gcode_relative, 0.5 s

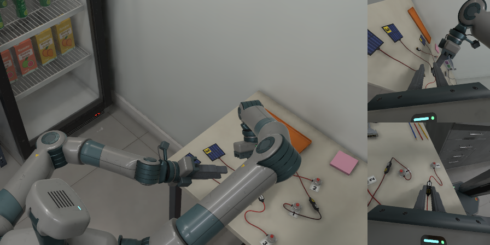R 397 -572 62, -63 -14 -76, -34 94 10, 16. L 430 -443 106, 28 -88 -38, -13 -43 90, 30. Camera -532 -294 1451, 66 -2 -75, 1 -100 3

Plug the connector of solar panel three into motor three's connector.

T1 G91 G1 X-0.9 Y-20.4 Z-32.9 A-3.2 B0.9 C0.3 S26.9
T2 G91 G1 X27.9 Y-4.7 Z2.1 A0.0 B0.8 C-1.7 S29.9
